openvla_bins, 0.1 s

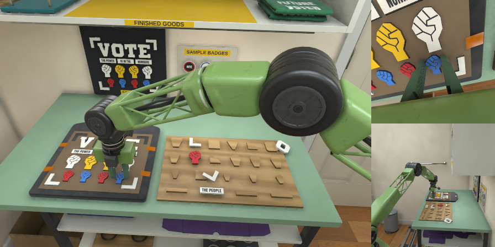R -211 173 806, -2 79 61, 100 7 -6, 32. Base. Camera 648, 2 -80 -61

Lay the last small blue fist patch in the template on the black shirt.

128 127 128 128 128 128 84 128 128 128
